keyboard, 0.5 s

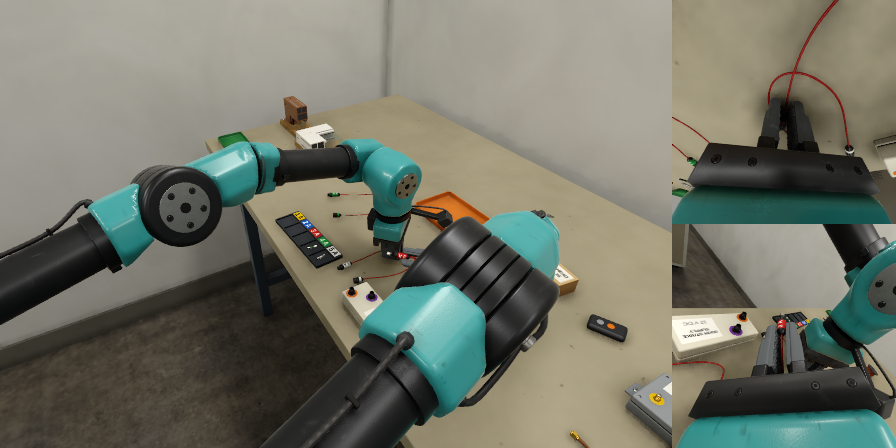R 111 506 584, -95 0 33, 23 -71 67, 9. L 95 586 706, 4 99 11, -36 11 -93, 13. Camera 600, -2 59 81, 100 4 0

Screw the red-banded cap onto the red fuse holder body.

R> x9 L> r9 q1 x13
